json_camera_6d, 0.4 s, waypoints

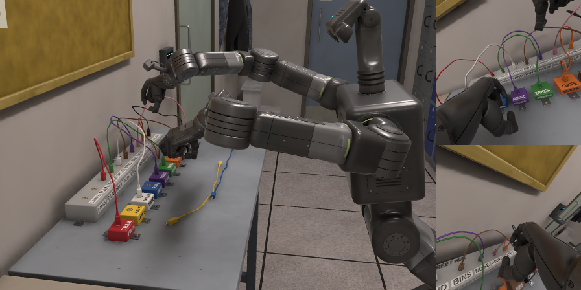R -225 -116 1462, -32 88 36, -51 -48 71, 20, tips 17 23 106, 17 71 108, 7 43 74, -10 40 66, -21 39 60. L -116 41 1326, -13 84 52, 99 9 10, 20, tips 17 -23 107, 17 -71 107, 7 -44 74, -10 -41 65, -21 -39 60. Base. Camera 1376, 1 -95 -32
{"right": {"position": [-0.225, -0.116, 1.462], "rotation": [-0.796, -0.043, -0.604, -0.514, -0.480, 0.711], "gripper": 0.020, "thumb": [0.017, 0.023, 0.106], "index": [0.017, 0.071, 0.108], "middle": [0.007, 0.043, 0.074], "ring": [-0.010, 0.040, 0.066], "little": [-0.021, 0.039, 0.060]}, "left": {"position": [-0.116, 0.041, 1.326], "rotation": [-0.039, -0.533, 0.845, 0.990, 0.092, 0.104], "gripper": 0.020, "thumb": [0.017, -0.023, 0.107], "index": [0.017, -0.071, 0.107], "middle": [0.007, -0.044, 0.074], "ring": [-0.010, -0.041, 0.065], "little": [-0.021, -0.039, 0.060]}, "base": [0.000, 0.000, 0.000]}

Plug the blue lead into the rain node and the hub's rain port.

{"right": {"position": [-0.170, -0.137, 1.484], "rotation": [-0.715, 0.264, -0.648, -0.682, -0.467, 0.562], "gripper": 0.020, "thumb": [0.017, 0.023, 0.106], "index": [0.016, 0.071, 0.108], "middle": [0.007, 0.043, 0.074], "ring": [-0.010, 0.040, 0.066], "little": [-0.021, 0.039, 0.059]}, "left": {"position": [-0.080, 0.043, 1.313], "rotation": [0.009, -0.294, 0.956, 0.989, 0.141, 0.034], "gripper": 0.020, "thumb": [0.017, -0.023, 0.107], "index": [0.017, -0.071, 0.107], "middle": [0.007, -0.044, 0.075], "ring": [-0.010, -0.041, 0.066], "little": [-0.021, -0.039, 0.060]}, "base": [0.000, 0.000, 0.000]}
